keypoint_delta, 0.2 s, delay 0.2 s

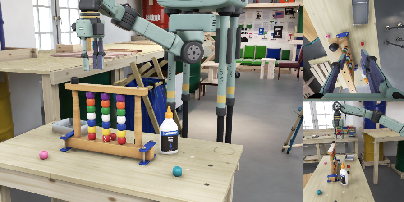R -200 129 1100, 1 100 0, 60 -1 80, 41. Camera 414, 0 23 97, 100 0 0

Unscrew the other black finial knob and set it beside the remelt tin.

R463462472483499518516500480
